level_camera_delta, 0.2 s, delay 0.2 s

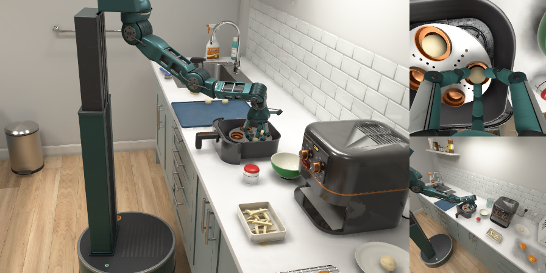R 262 794 1627, 0 100 0, -36 0 -93, 30, tips 0 -25 150, 19 11 151, -20 11 151. Base. Camera 878, 2 44 90, 100 -5 0

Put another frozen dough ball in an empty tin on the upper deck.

R497474523500500500506t500498501i503502501m497502501 B500500500
